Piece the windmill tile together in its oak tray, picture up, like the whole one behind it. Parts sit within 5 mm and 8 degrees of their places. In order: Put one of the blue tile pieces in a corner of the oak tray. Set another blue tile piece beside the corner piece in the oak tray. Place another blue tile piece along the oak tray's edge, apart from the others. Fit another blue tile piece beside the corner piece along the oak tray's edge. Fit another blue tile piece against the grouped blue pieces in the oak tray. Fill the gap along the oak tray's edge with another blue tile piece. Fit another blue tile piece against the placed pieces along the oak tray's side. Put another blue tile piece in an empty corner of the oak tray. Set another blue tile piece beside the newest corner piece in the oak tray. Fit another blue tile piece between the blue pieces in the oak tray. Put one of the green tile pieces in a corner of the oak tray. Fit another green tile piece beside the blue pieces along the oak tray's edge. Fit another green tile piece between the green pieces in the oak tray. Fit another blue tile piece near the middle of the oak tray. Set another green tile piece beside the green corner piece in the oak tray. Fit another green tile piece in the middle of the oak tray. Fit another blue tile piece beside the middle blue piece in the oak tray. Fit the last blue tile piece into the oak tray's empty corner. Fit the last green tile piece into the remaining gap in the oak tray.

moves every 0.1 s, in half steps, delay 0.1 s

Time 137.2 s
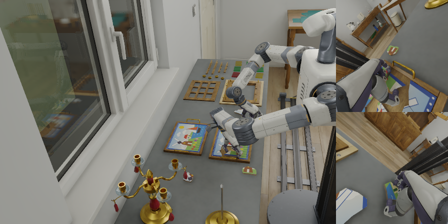C532 R600782656500600500597500475028t517518607i516577608m507545562r490542556l478542551e627696705 L558780577499600499430500572036t515487614i516418615m506455564r490458557l478459551e563706526

L500482500t500501500m500501504r500501502l500502502
L500490500t500502500i499500499m500502507r500503504l500502505
Lm500501507r500501506l501502505
Li499499500m500500506l500500502
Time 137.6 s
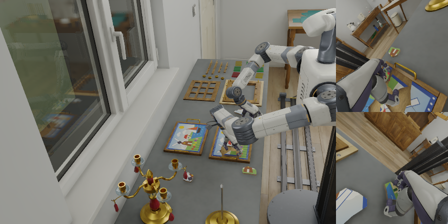C532 R600782656500600500597500475028t517518607i516577608m507545562r490542556l478542551e627696705 L558776577499600499430500572036t515488614i516418615m506456567r490459559l478460553e562705525

Lm500500504r500499503l500500502
Lt500496495i501505493m500500503r500500503l500500504
L500494500t502488493i502512493
L500490500
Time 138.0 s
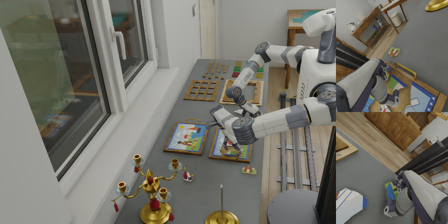C532 R600782656500600500597500475028t517518607i516577608m507545562r490542556l478542551e627696705 L558776577499600499430500572036t515488613i515419613m506457574r490459564l478461557e562705525

L498488501t501491497i501509499r500500501
L498488501500498500500t501491499i502512500
L498492504500484500500i502512500
L496498508500466500500t501495500i501506500e499500493
